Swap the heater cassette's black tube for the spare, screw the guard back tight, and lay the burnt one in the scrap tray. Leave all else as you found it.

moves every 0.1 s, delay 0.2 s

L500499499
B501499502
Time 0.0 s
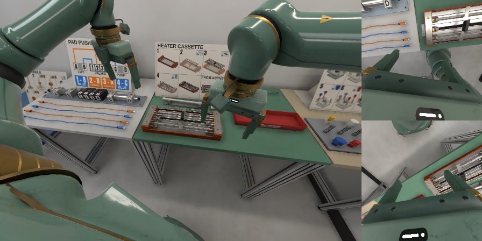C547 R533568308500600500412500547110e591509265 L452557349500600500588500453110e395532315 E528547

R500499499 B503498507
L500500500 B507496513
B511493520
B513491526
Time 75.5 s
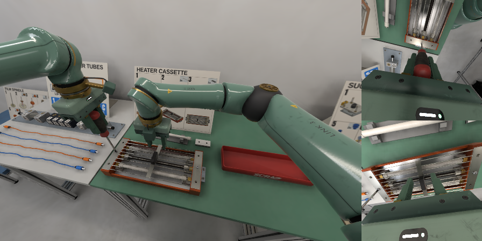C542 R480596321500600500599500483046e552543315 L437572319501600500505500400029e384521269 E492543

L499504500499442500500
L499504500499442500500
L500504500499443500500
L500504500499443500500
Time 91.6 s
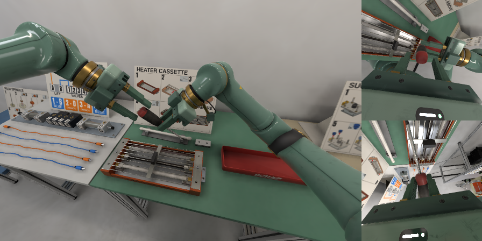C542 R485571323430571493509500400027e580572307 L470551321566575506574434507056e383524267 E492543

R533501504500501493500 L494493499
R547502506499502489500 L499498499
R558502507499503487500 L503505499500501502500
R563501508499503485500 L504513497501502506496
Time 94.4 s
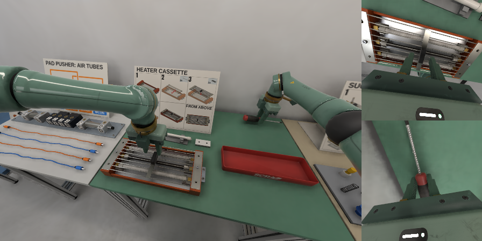C542 R609613374500600500487500401027e606553302 L477596313500600500598500481040e411521289 E492543

R500504500
hold
hold
hold
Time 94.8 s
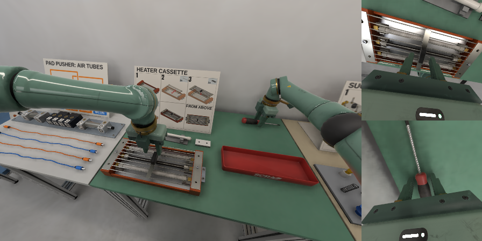C542 R609616374500600500487500401043e605555302 L477596313500600500598500481040e411521289 E492543

hold
R500491499 L501504499
R500481499 L503509498500501500500
R500466499500499500500 L503514497
R497454497500495500500 L501516497
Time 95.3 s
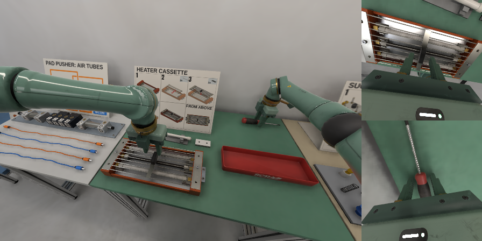C542 R609614374500600500487500401043e606553302 L478597313500600500598500481040e412522290 E492543

R487452488500481500500 L500514498
R476460476500464500497 L500510499501500499460
R469474468500452500500 L500505499
R465486465499446500500 L500501499500500500500
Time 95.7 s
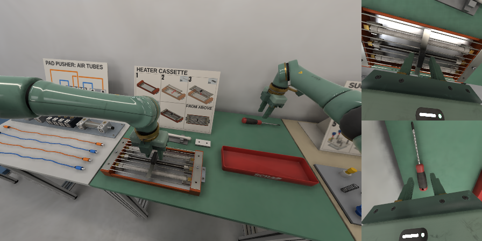C542 R604594369500600501515501401039e614544297 L478604312501600500598499480032e412526291 E492543

R464492464499444500500
R464492464499444500497
R463492463499443501500
R463492464499443501500
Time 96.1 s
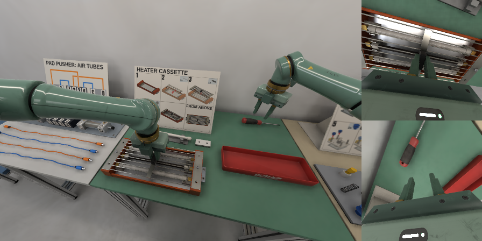C542 R591589356501600501576500435037e621541290 L478605312501600501598500481014e412526291 E492543

R464492464499443500500
R464492464499444500497
R463492464499444500500
R463492464499443500500
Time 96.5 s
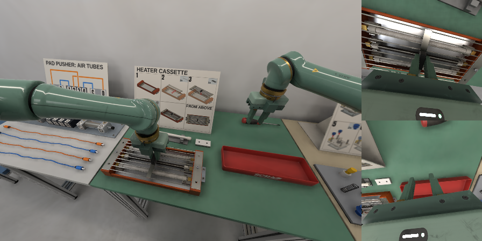C542 R573586339501600501597499524034e623538287 L478605312501600501598500481014e412526291 E492543

R464492464499443500500
R464493465499444500497
R466493467499448500500
R470494470499453500500
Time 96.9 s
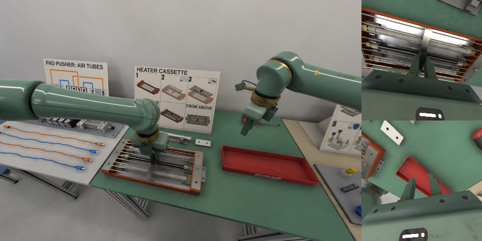C542 R559583325501600501556499583031e621535290 L478605312501600500598500481014e412526291 E492543

R478495478499465501500
R486497486499478501500
R493498493499489501500
hold
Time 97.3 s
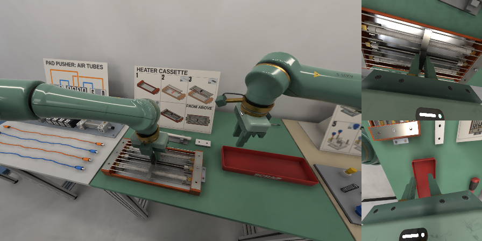C542 R548580314500600501499499600031e617533294 L478605312501600500598500481014e412526291 E492543

hold
R500500499
hold
L501498499
